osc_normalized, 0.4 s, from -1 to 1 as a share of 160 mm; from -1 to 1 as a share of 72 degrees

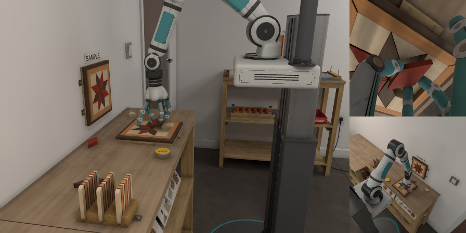R 484 36 55, -6 1 -100, -92 40 6, 33, tips 0 -24 146, 93 -30 143, 15 20 146, -14 20 146, -94 -31 143. Base. Camera 185 1283 465, 17 -94 -30, -98 -18 0

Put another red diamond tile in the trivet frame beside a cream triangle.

[0.010, -0.008, -0.035, 0.003, 0.039, 0.000, 0.77, 0.000, 0.000, 0.000, 0.000, 0.000, 0.000, 0.000, 0.000, 0.000, 0.000, 0.000, 0.000, 0.000, 0.000, 0.000, 0.000, 0.000, 0.000]
